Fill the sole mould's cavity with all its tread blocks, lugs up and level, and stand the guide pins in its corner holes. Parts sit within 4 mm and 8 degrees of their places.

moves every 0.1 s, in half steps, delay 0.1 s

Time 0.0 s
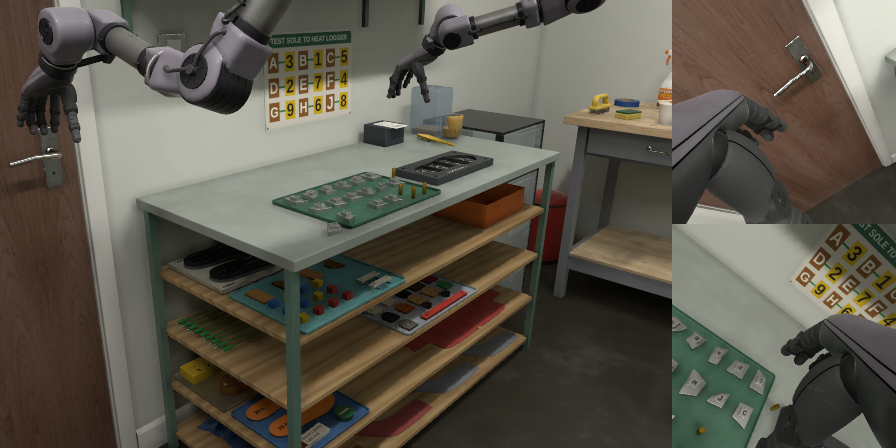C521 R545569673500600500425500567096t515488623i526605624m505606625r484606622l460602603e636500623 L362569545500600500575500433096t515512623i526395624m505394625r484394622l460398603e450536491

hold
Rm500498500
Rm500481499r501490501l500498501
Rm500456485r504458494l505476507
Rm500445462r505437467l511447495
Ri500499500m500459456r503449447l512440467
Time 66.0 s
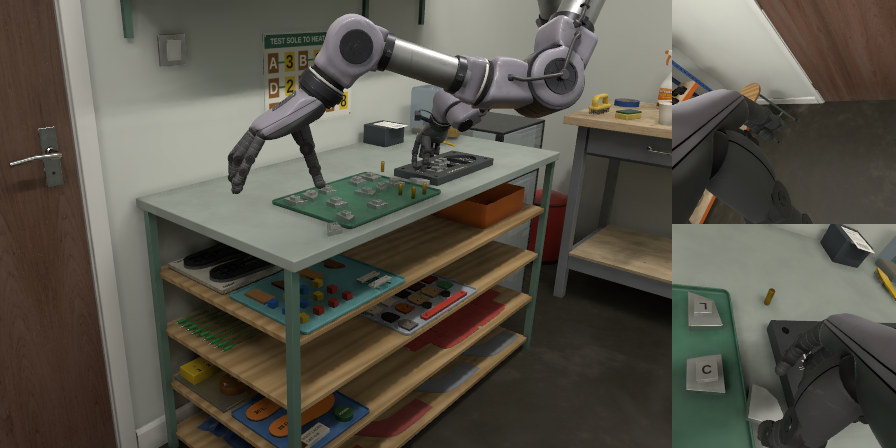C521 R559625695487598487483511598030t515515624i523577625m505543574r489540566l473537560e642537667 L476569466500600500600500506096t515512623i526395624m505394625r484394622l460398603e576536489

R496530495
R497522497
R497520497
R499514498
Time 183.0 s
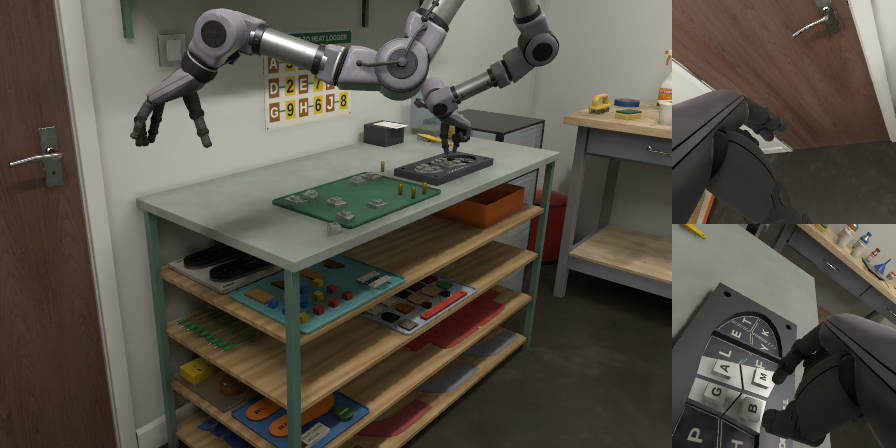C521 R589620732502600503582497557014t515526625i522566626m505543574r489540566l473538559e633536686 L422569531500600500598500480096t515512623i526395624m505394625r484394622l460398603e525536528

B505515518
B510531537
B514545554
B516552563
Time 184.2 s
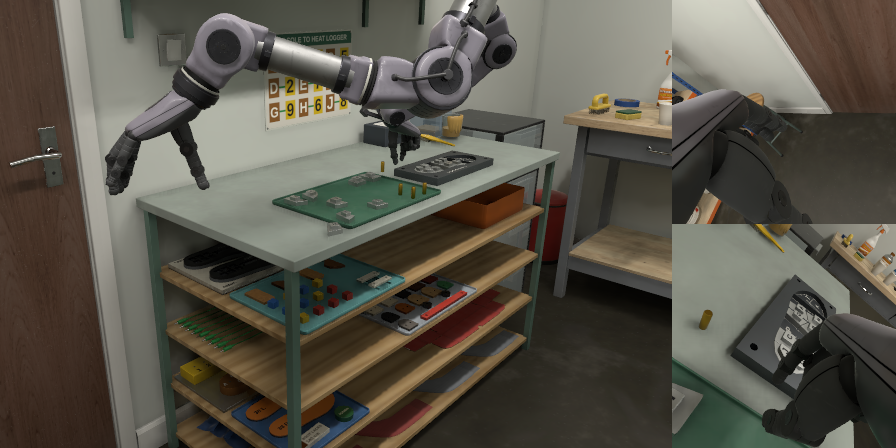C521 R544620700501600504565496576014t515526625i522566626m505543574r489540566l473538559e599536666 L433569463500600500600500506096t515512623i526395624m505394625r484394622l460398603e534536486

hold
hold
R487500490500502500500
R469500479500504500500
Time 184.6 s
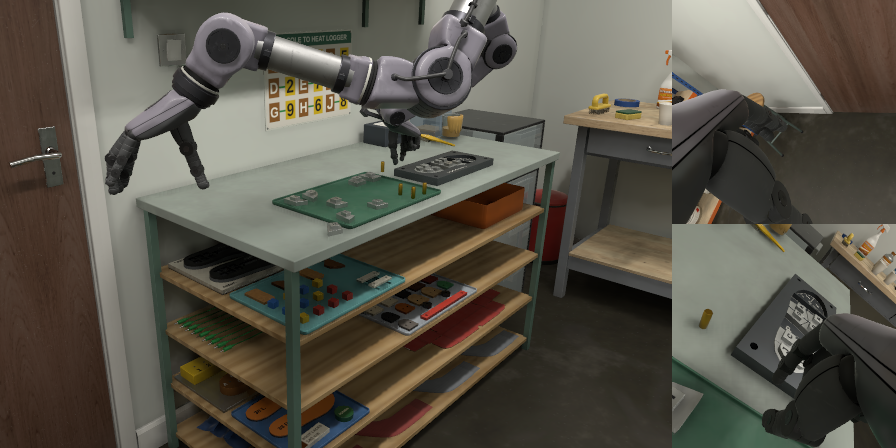C521 R544620699501600503565497576014t515526625i522566626m505543574r489540566l473538559e599536666 L433569463500600500600500506096t515512623i526395624m505394625r484394622l460398603e534536486

R449500467498504501500
R438500461498506501500
R427500454500508500500
R417500445500510500500
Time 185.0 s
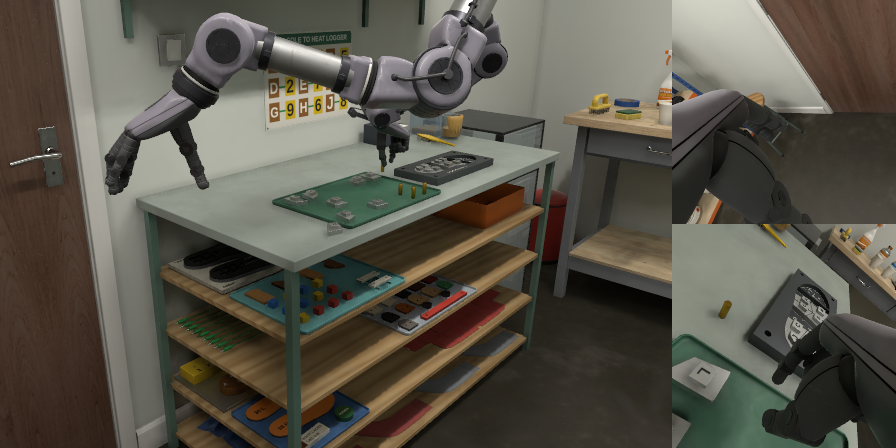C521 R534620693501600503568497573014t515526625i522566626m505543574r489540566l473538559e592541660 L433569463500600500600500506096t515512623i526395624m505394625r484394622l460398603e534536486

R411500442498510501500
R411500442497510500500
R411500444497510500500
R410500443500508500500
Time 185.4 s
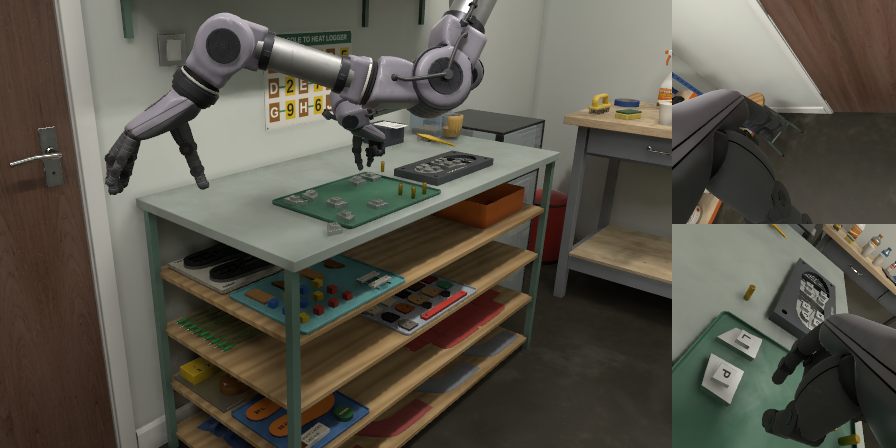C521 R516620681501600502573498568014t515526625i522566626m505543574r489540566l473538559e575549649 L433569463500600500600500506096t515512623i526395624m505394625r484394622l460398603e534536486

R411500442500508500500
R411502442498510501500
R418500446498510501500
R423500450498508501500
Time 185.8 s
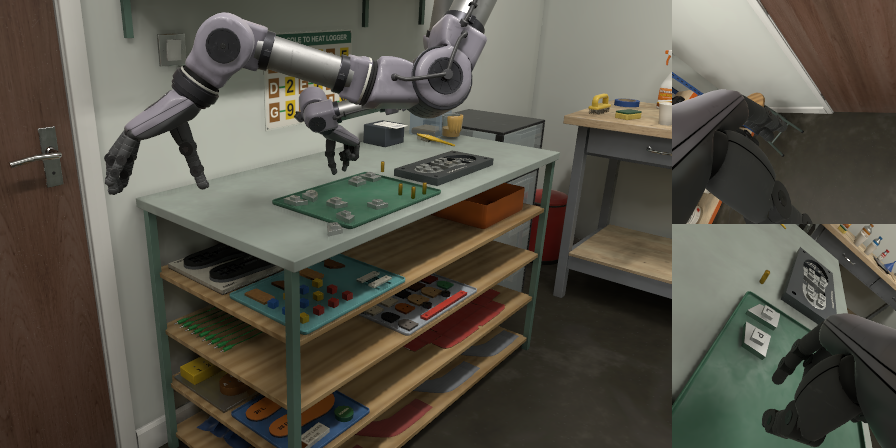C521 R497620669501600501577499563014t515526625i522566626m505543574r489540566l473538559e556551638 L433569463500600500600500506096t515512623i526395624m505394625r484394622l460398603e534536486

R429502453498508501500
R437506459498506501500
R451514470500506500500
R465520477
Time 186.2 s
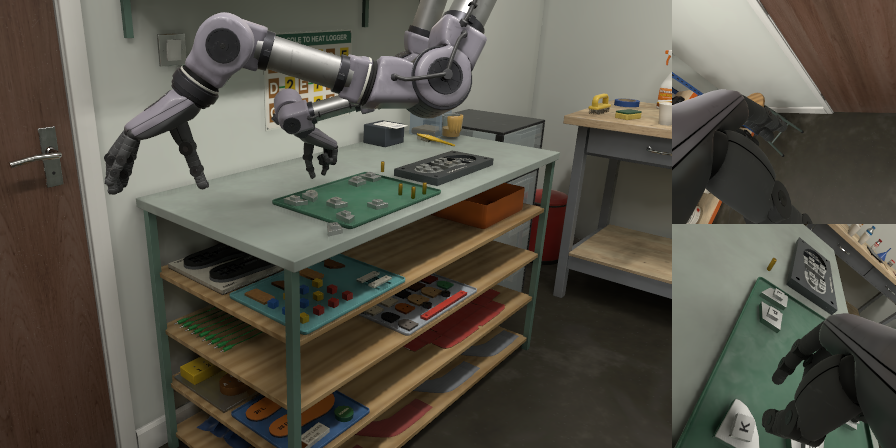C521 R483621660501600500580499560014t515526625i522566626m505543574r489540566l473538559e540549632 L433569463500600500600500506096t515512623i526395624m505394625r484394622l460398603e534536486

R480524486498502501500
R493524495
R500516500
hold
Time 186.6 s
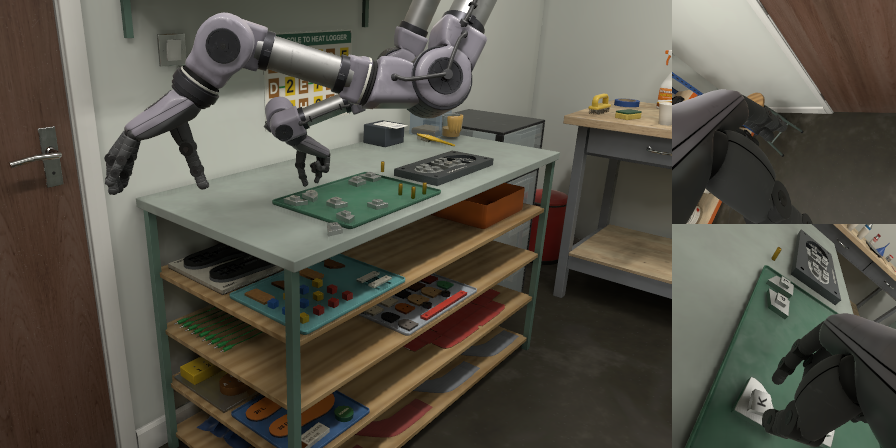C521 R480626658501600500581500558014t515526625i522566626m505543574r489540566l473538559e532546629 L433569463500600500600500506096t515512623i526395624m505394625r484394622l460398603e534536486

R500500500
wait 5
R500500503
hold
hold
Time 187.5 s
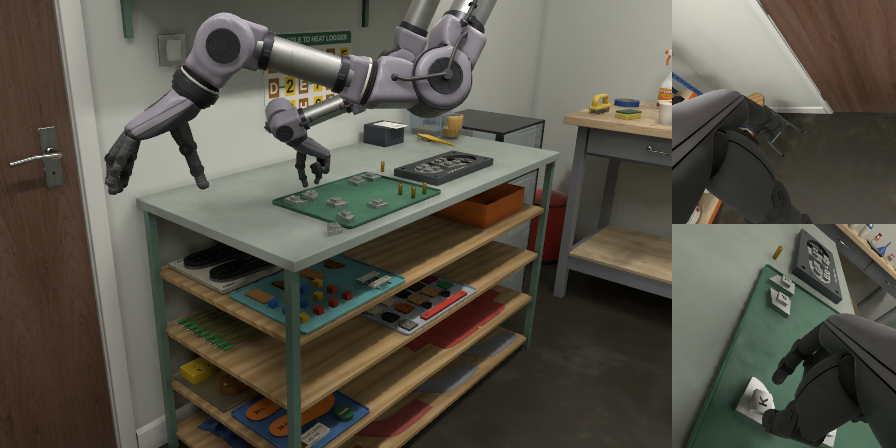C521 R480626658500600500581500558014t515526625i522566626m505543574r489540566l473538559e532546630 L433569463500600500600500506096t515512623i526395624m505394625r484394622l460398603e534536486

hold
R502512499
R502522499
R502526499
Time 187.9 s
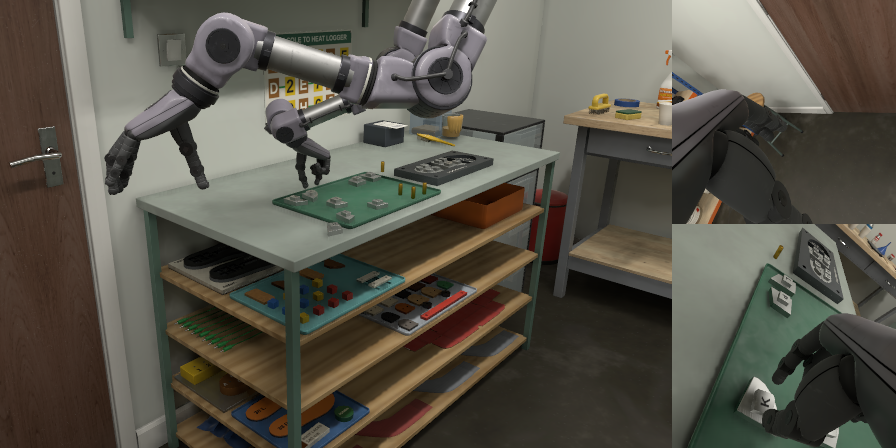C521 R480628658500600500581500558014t515526625i522566626m505543574r489540566l473538559e532546630 L433569463500600500600500506096t515512623i526395624m505394625r484394622l460398603e534536486

R500522500
R500518500
R498514501501500502500
R500508500
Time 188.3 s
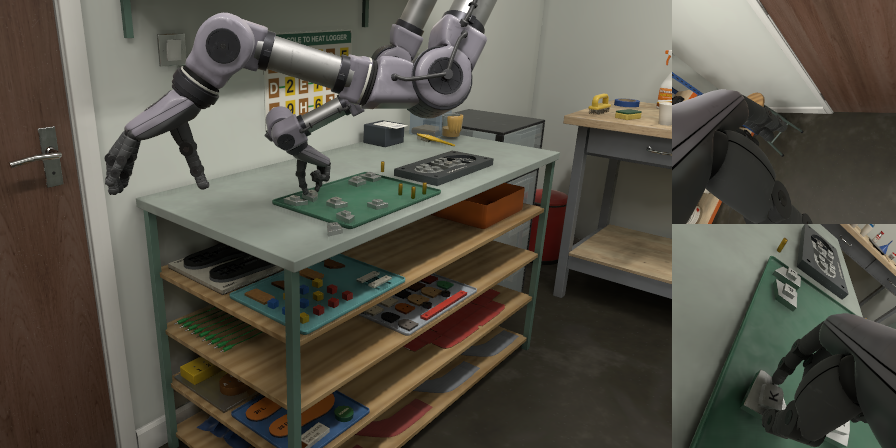C521 R480632658500600500581500558014t515526625i522566626m505543574r489540566l473538559e529545629 L433569463500600500600500506096t515512623i526395624m505394625r484394622l460398603e534536486

R500504500
Ri500501500
Rt500503500i500498500
Rt500506500i500495500
hold
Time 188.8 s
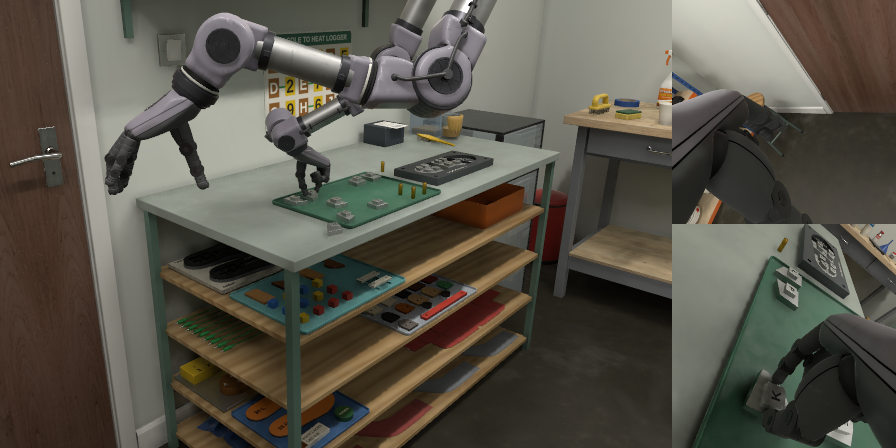C521 R480633658500600501581500558013t515526625i522566625m505543574r489540566l473538559e528545629 L433569463500600500600500506096t515512623i526395624m505394625r484394622l460398603e534536486

Rt500503500i500495500
Rt500500499i499494500
Rt501505499i500496499
Rt501510497i499493497m500500498r500500498l500500498
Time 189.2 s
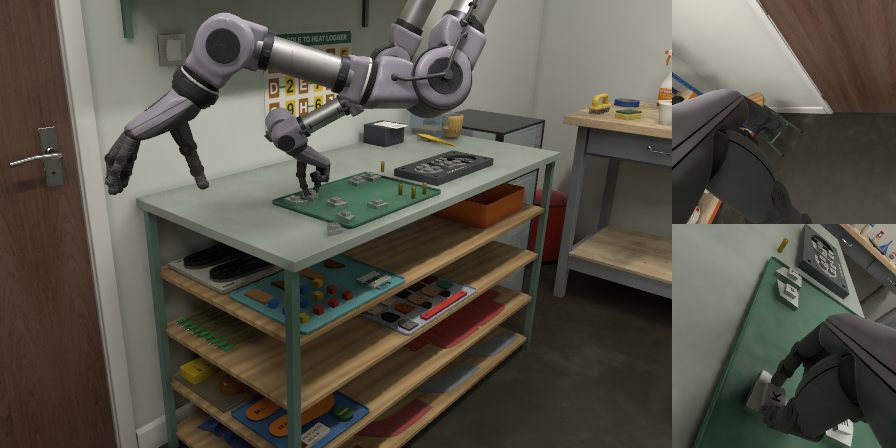C521 R480632658500600501581500558009t515528625i522562626m505543574r489540566l473538559e528545629 L433569463500600500600500506096t515512623i526395624m505394625r484394622l460398603e534536486

Rt501513497i499491496m500500497r500500497
Rm500500497l500500497
R502502499m500500497r500500497
R502500499m500500497r500500497l500500498
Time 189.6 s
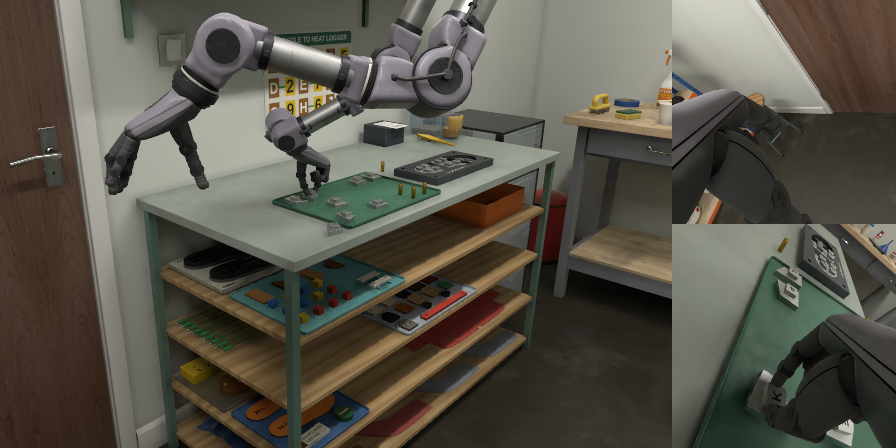C521 R480633658500600501581500558007t514531624i522562625m505543571r489540563l473538556e528545629 L433569463500600500600500506096t515512623i526395624m505394625r484394622l460398603e534536486

Rm500500497l500500498
R502498499m500500497r500500497l500500498
R500492500
R500484500t503510497m500500497r500501497l500501498
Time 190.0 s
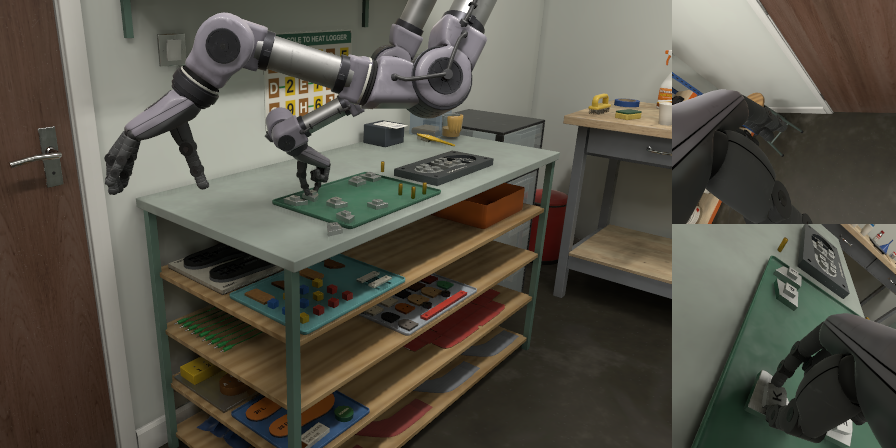C521 R480632658500600500581500558007t514531624i522562625m505543567r489540559l473538554e528545629 L433569463500600500600500506096t515512623i526395624m505394625r484394622l460398603e534536486

R500468500
R500456500
R500450500m500501498r500501498l500501499
R500452500
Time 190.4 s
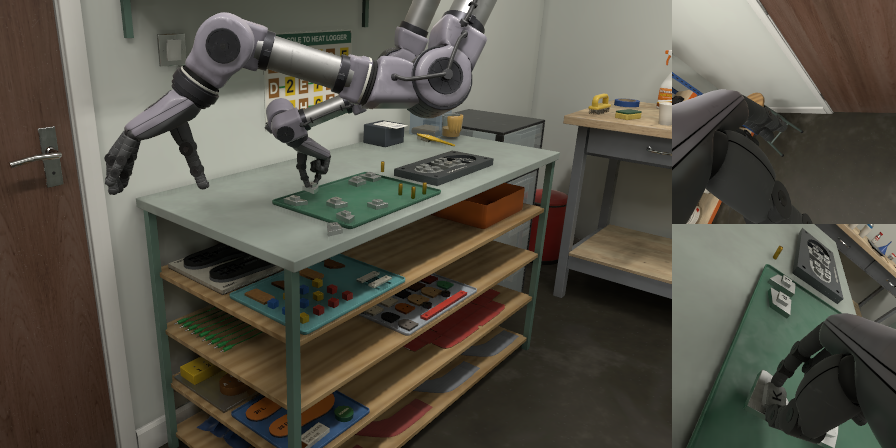C521 R480625658499600500581500558007t514531624i522562625m505543565r488541557l473539552e532546629 L433569463500600500600500506096t515512623i526395624m505394625r484394622l460398603e534536486

R500468500
hold
hold
hold
B498498497
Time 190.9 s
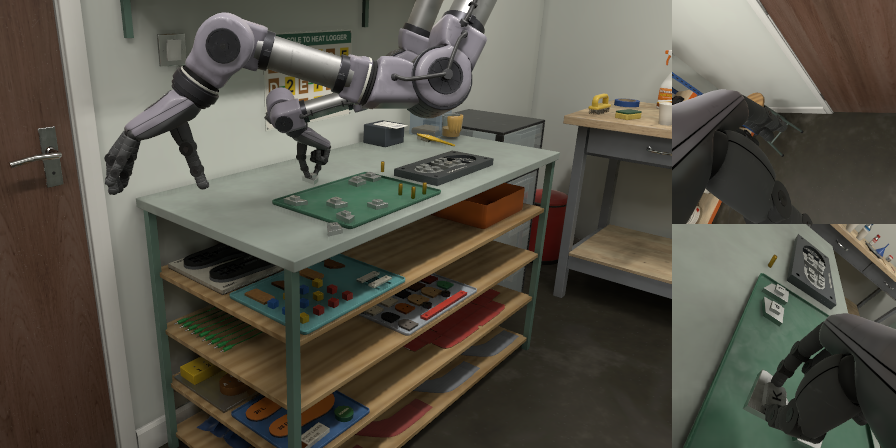C521 R480620658500600500581500558008t514531624i522562625m505544563r488542556l472540552e535547630 L433569463500600500600500506096t515512623i526395624m505394625r484394622l460398603e534536486

B493492491
B485484481
B476476470
B468469460
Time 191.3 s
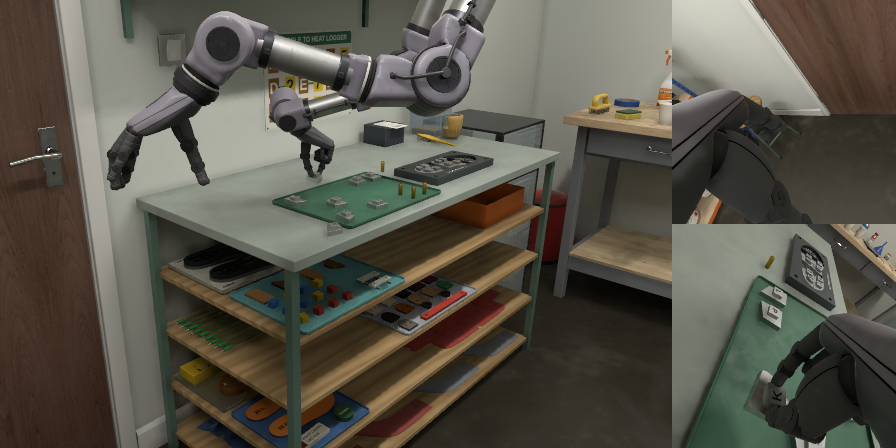C521 R484620663500600500583500556008t514531624i522562625m505544563r488542556l472540552e539547634 L433569469500600500600500503096t515512623i526395624m505394625r484394622l460398603e534536490

B461463452
B457458446
B453454441
B450452437
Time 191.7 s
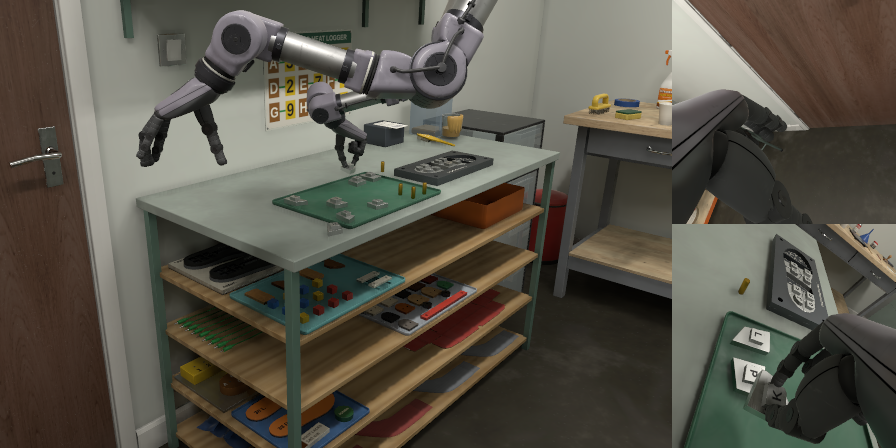C521 R510620689500600500589500545008t514531624i522562625m505544563r488542556l472540552e561547653 L435569503500600500600500490096t515512623i526395624m505394625r484394622l460398603e537536511

B448451435
B449452437
B451454440
B456458445
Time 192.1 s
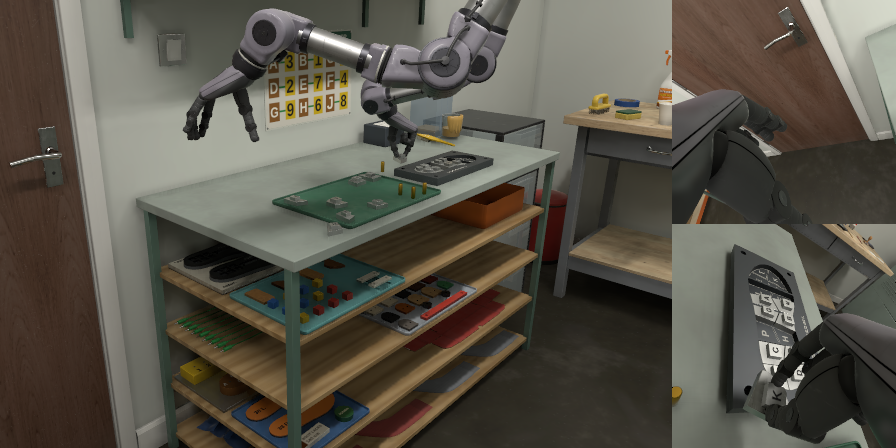C521 R553620720500600500596500528008t514531624i522562625m505544563r488542556l472540552e595547675 L444569551500600500596500472096t515512623i526395624m505394625r484394622l460398603e546536540

B461462451
B467467458
B474474466
B482482476
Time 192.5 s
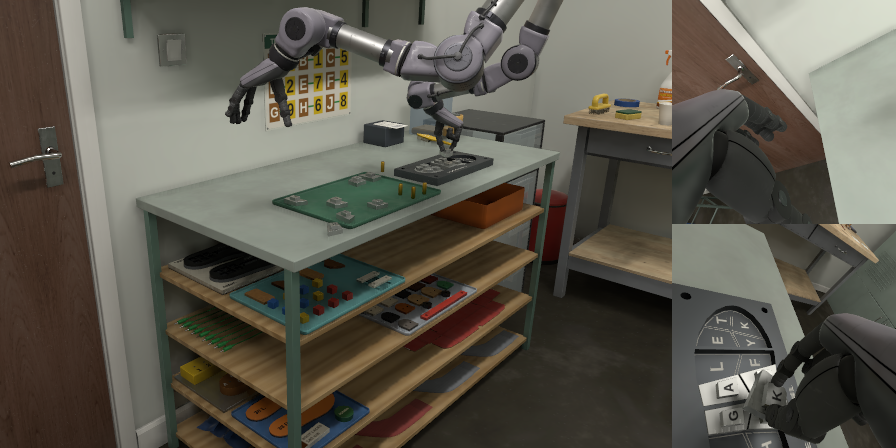C521 R590620738500600500599500514008t514531624i522562625m505544563r488542556l472540552e626547687 L458569587500600500591500459096t515512623i526395624m505394625r484394622l460398603e558536561

B490490487
hold
hold
hold
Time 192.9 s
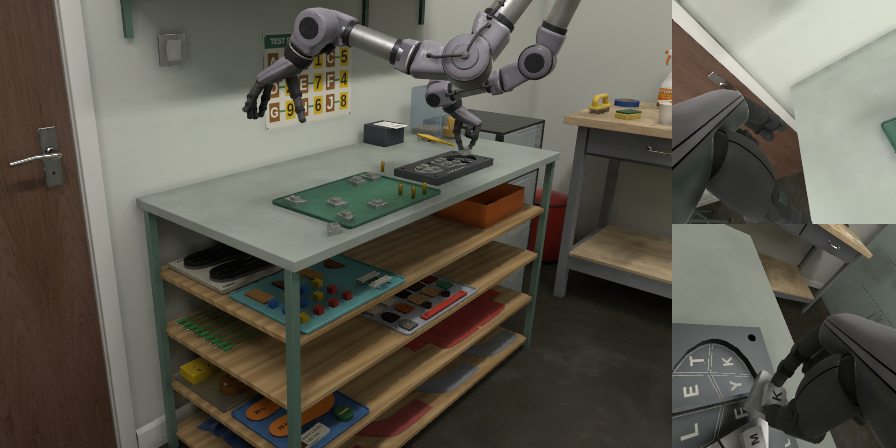C521 R602620743500600500600500509008t514531624i522562625m505544563r488542556l472540552e635547690 L464569598500600500589500455096t515512623i526395624m505394625r484394622l460398603e562536567

hold
hold
hold
R509492513500488500500t503510498i499490497m500501499r500501500l500501499
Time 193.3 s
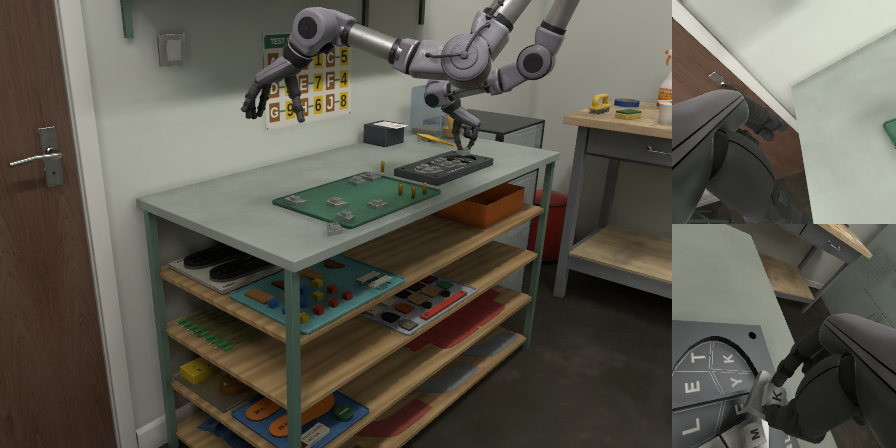C521 R601620742500600500600500509008t514531624i522562625m505544563r488542556l472540552e635547690 L463569597500600500589500455096t515512623i526395624m505394625r484394622l460398603e561536567

R517486530502474499500
R528486545502460499500
R530490554502452499500
R532500554502450499500
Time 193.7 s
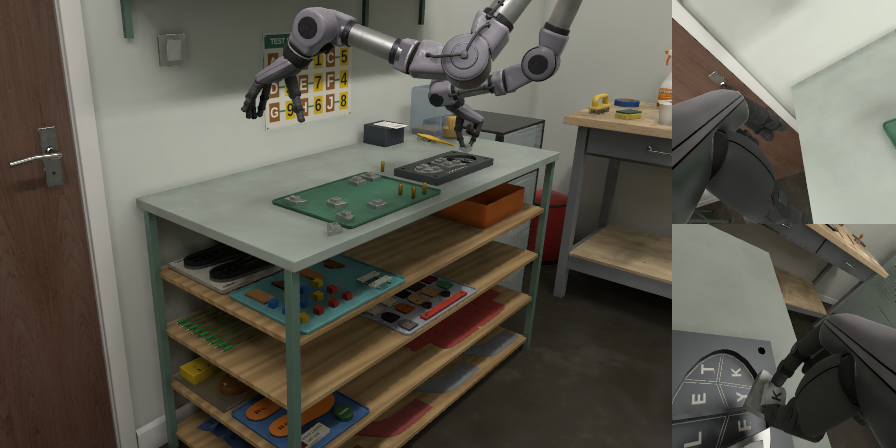C521 R604618748500600501597500526008t515531624i522562626m505545562r488543556l472540551e640549690 L463569597500600500589500455096t515512623i526395624m505394625r484394622l460398603e561536567

R529512549502454499500
R521528534502468499500
R510540518503484500500
R502538506501494502500
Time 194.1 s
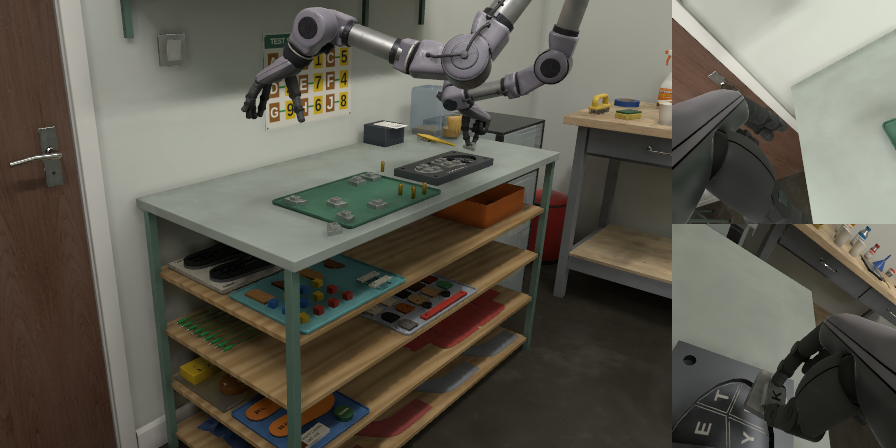C521 R610620758501600501584498554008t515531624i522562626m505545562r488543556l472541551e648550692 L463569597500600500589500455096t515512623i526395624m505394625r484394622l460398603e561536567

R500528500
R500514500
hold
hold
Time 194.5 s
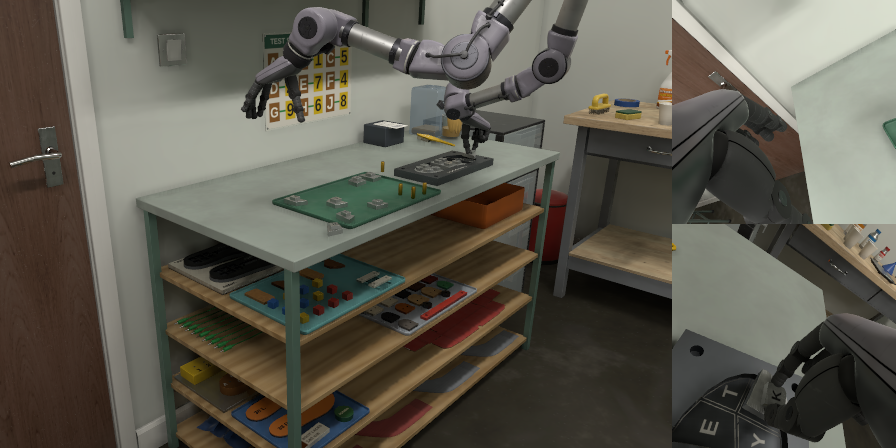C521 R611626758501600502583498556008t515531624i522562626m505545562r488543556l472541551e647550693 L463569597500600500589500455096t515512623i526395624m505394625r484394622l460398603e562536567

R500500500
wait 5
R497500500
hold
hold
hold
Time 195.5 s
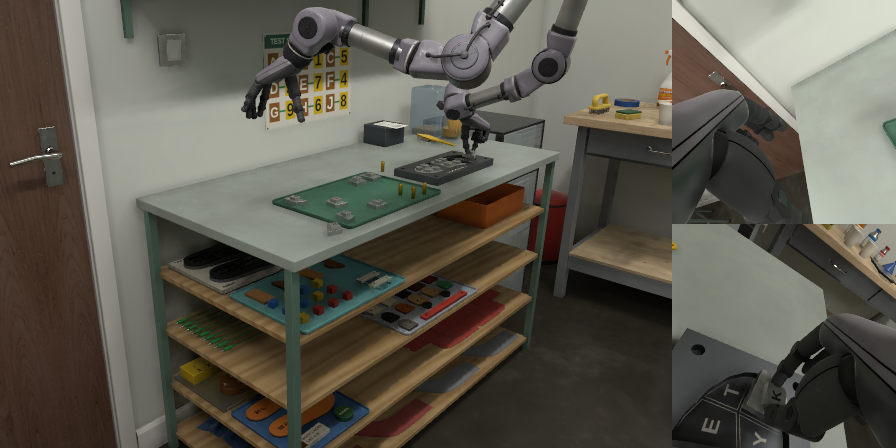C521 R610627758501600502583499556008t515531624i522562626m505545562r488543556l472541551e646550693 L463569597500600500589500455096t515512623i526395624m505394625r484394622l460398603e562536567

R502502499499498498500
R502504499497498500500
R500506500
R500508500
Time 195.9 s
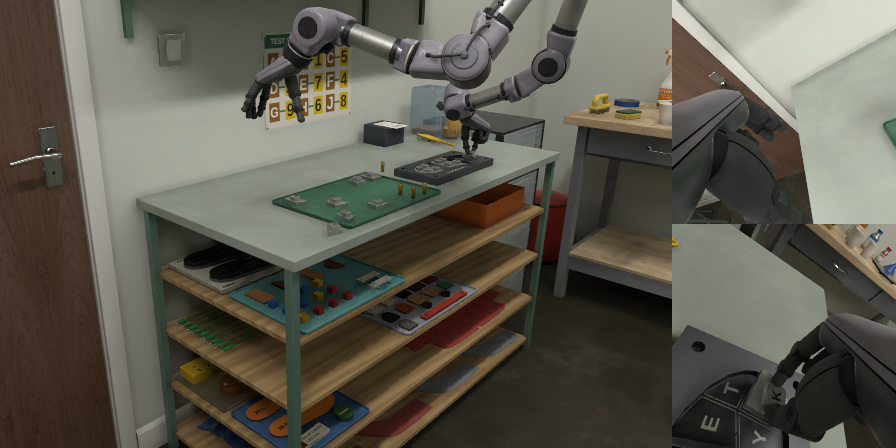C521 R610627758501600501583499556008t515531624i522562626m505545562r488543556l472541551e646550693 L463569597500600500589500455096t515512623i526395624m505394625r484394622l460398603e562536567

R500508500
R503510500
R503508500
R503508500
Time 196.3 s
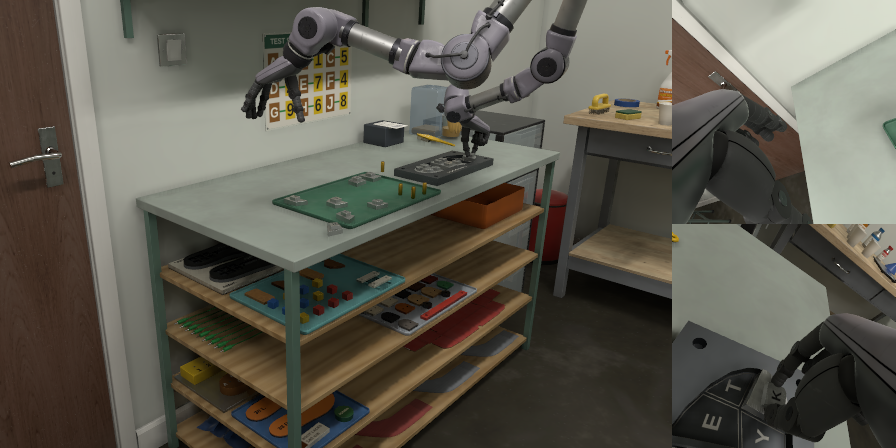C521 R611629758501600501583499556008t515531624i522562626m505545562r488543556l472541551e646549693 L463569597500600500589500455096t515512623i526395624m505394625r484394622l460398603e562536567

R501508502
R501506502
R503502500
R504500499
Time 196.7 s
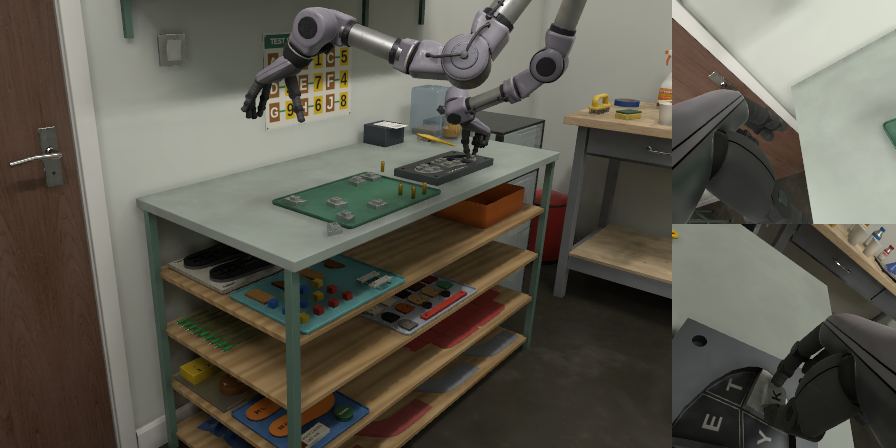C521 R611630758501600501583499556008t515531625i522562626m505545562r488543556l472541551e645549694 L463569597500600500589500455096t515512623i526395624m505394625r484394622l460398603e562536567

hold
hold
R503502500t501507498i499492498
Rt500503499i500497499
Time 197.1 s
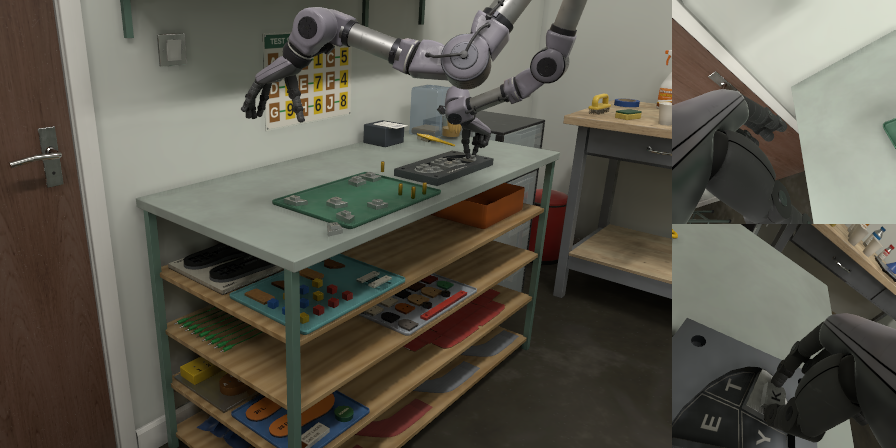C521 R611630758500600501582499557008t515530625i522562626m505545562r488543556l472541551e646549693 L463569597500600500589500455096t515512623i526395624m505394625r484394622l460398603e562536567

Rt501500500i500501500
Rt501500500
Ri500502500
Rt500499500i500502500
Rt500498500i501504500
Rt500497499i501505500
hold
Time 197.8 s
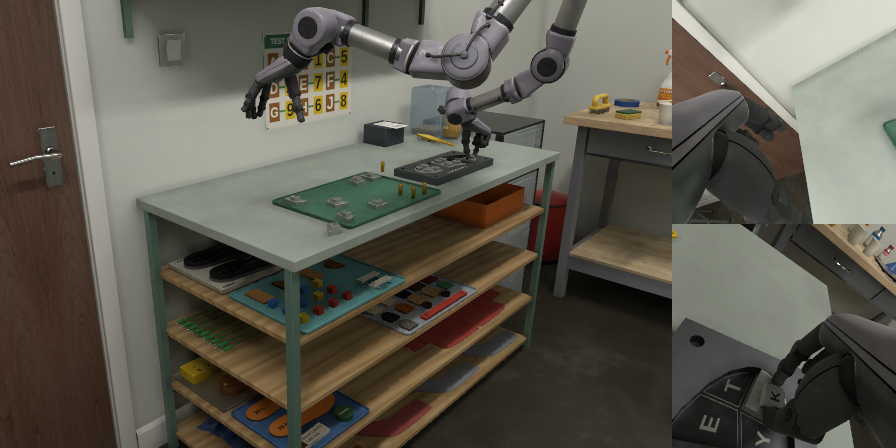C521 R612631758501600501583499556012t515527625i522564625m505545562r488543556l472541551e646549693 L463569597500600500589500455096t515512623i526395624m505394625r484394622l460398603e562536567

Rt500499500i500504501
hold
R500498500
R500496500
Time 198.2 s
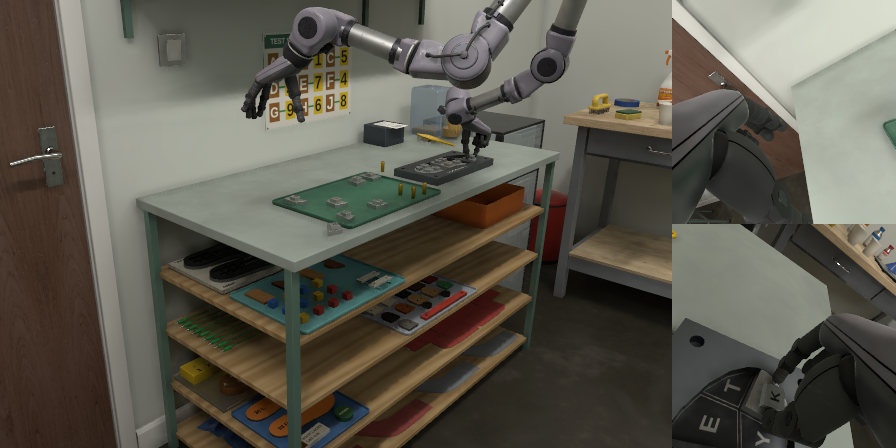C521 R612631758501600501583499556016t515525625i522568626m505545562r488543556l472541551e646549694 L463569597500600500589500455096t515512623i526395624m505394625r484394622l460398603e562536567

R500488500i500500499m500500501
R500480500i500498500m500499505r500498505l500499504
R500472500t500501500i500498500m500498507r500499505
R500466500m500498507r500499505l500499504
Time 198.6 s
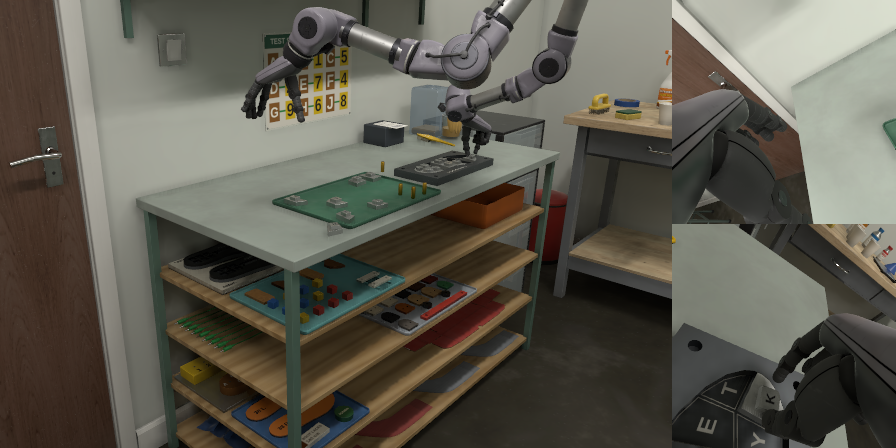C521 R612628758501600501583499556016t515525625i522568626m505545565r488542558l472540553e647550693 L463569597500600500589500455096t515512623i526395624m505394625r484394622l460398603e562536567

R498462501m500500506r500499505l500499504
R500466500m500500505r500499505l500499504
R500478500r500499504l500499503
R500492500l500499502
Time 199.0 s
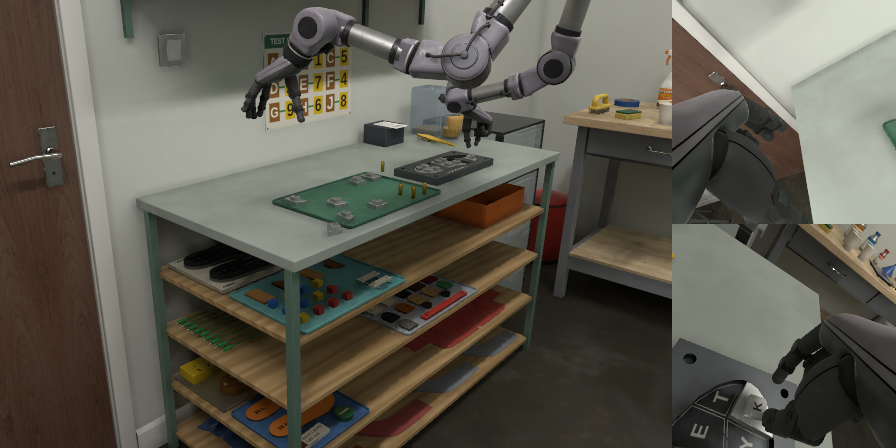C521 R612621758500600501583499556014t515526625i522567626m505543573r489541565l473539558e650550692 L463569597500600500589500455096t515512623i526395624m505394625r484394622l460398603e561536567

hold
hold
B501502503
B502508510
B504516522
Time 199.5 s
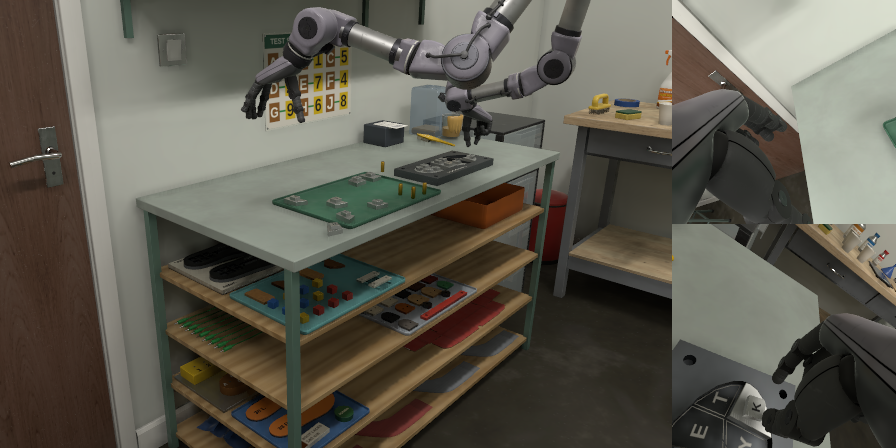C521 R611620758501600501582499557014t515526625i522567626m505543574r489540566l473538559e650550692 L463569596500600500589500455096t515512623i526395624m505394625r484394622l460398603e561536567

B507525534
B509533545
B510541554
B511548564
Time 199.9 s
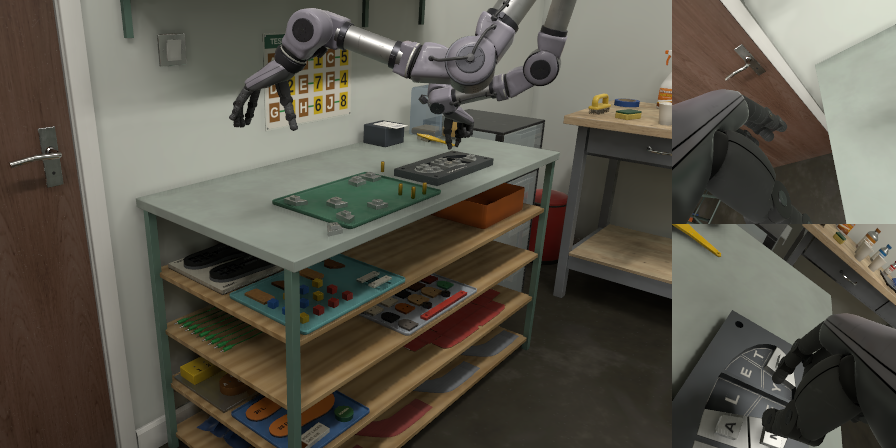C521 R590620746501600501576499565014t515526625i522567626m505543574r489540566l473538559e638550685 L460569570500600500593500464096t515512623i526395624m505394625r484394622l460398603e561536553

B512554571
B512556575
B513559580
B513563584
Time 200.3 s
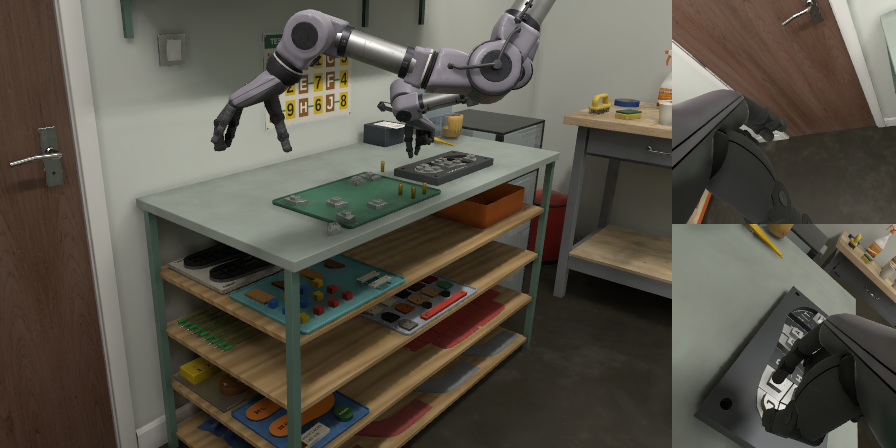C521 R553620714501600501561499579014t515526625i522567626m505543574r489540566l473538559e613550666 L461569516500600500599500484096t515512623i526395624m505394625r484394622l460398603e563536521

B513562583
B513562583
B512558579
B512556575
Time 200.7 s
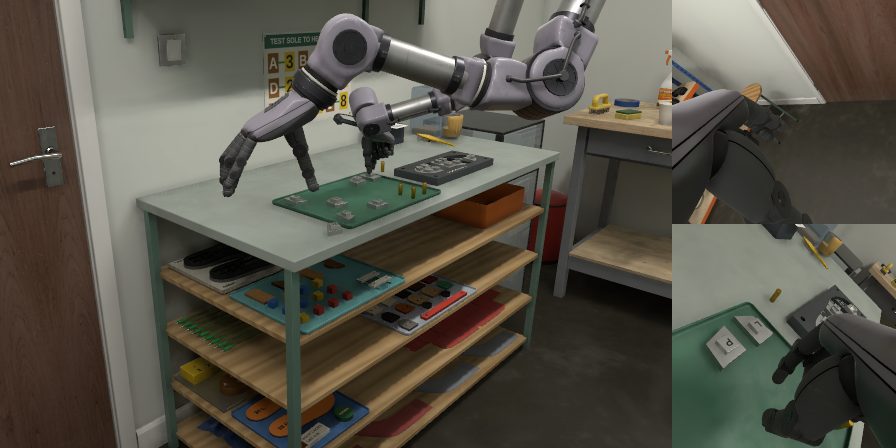C521 R519620669500600501541499591014t515526625i522567626m505543574r489540566l473538559e589550637 L476569454500600500600500508096t515512623i526395624m505394625r484394622l460398603e574536484

B511551569
B510544560
B509537550
B508530541
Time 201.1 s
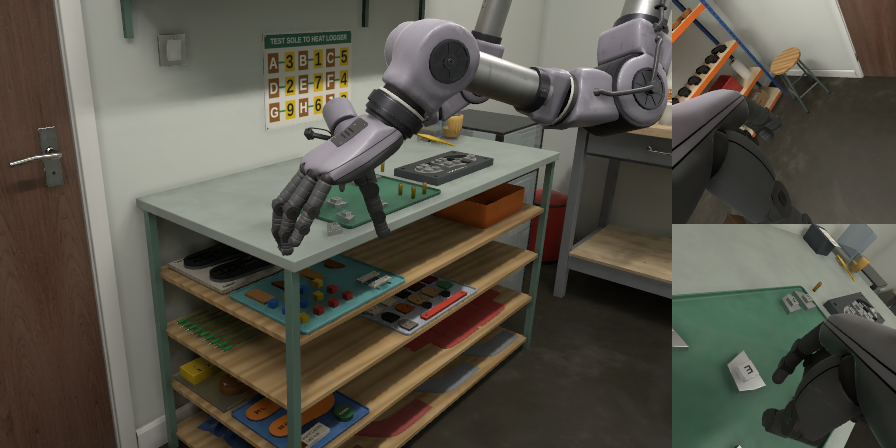C521 R500620628500600501523499597014t515526625i522567626m505543574r489540566l473538559e574550608 L499569409500600500596500527096t515512623i526395624m505394625r484394622l460398603e591536456

B506522530
B503513518
hold
hold
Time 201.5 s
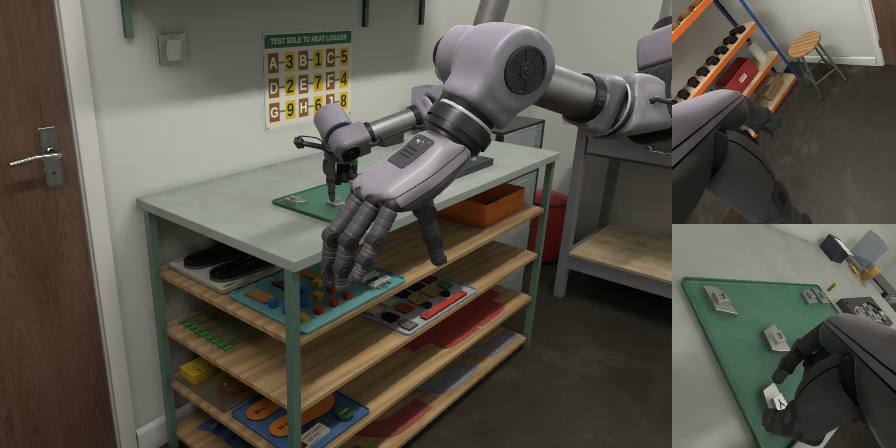C521 R495620611500600501515499599014t515526625i522567626m505543574r489540566l473538559e569550594 L511569393500600500594500534096t515512623i526395624m505394625r484394622l460398603e600536444

hold
hold
hold
R502500480503492500500 L500500500
